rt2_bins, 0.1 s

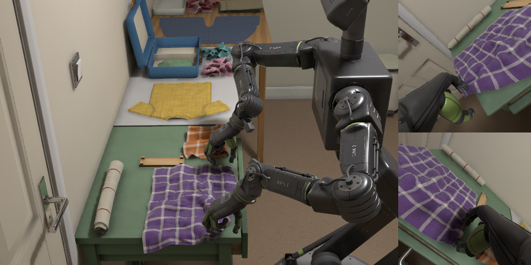R 402 -59 826, -3 0 -100, 100 8 -3, 45, tips 15 17 124, 24 77 125, 6 77 125, -10 40 66, -21 39 60. L 397 303 824, -4 1 -100, -100 8 4, 45, tips 15 -16 124, 24 -77 125, 6 -77 125, -10 -40 66, -22 -39 60. Base. Camera 398 1498 1828, 4 -87 -50, -100 -3 -3

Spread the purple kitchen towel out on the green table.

0 128 129 136 128 128 130 136 128 128 128 128 128 128 128 128 128 128 128 128 128 128 128 129 127 136 127 127 126 134 128 128 128 128 128 128 128 128 128 128 128 128 128 128 128 128 128 128
